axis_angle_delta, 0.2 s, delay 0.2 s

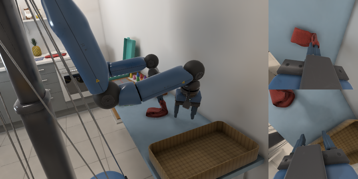R 471 -219 111, 0 25 -97, 87 -48 -13, 60. L 473 9 84, 14 -4 -99, 95 -26 15, 4. Base. Camera 84 -778 540, 27 87 -40, 93 -34 -11

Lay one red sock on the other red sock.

right position: 0.0 0.0 0.0; rotation: -0.91 -0.39 -0.16 0.1
left position: -4.7 0.9 -3.6; rotation: -0.08 -0.26 -0.96 12.5; gripper: 2.2
base: 0.0 0.0 0.0
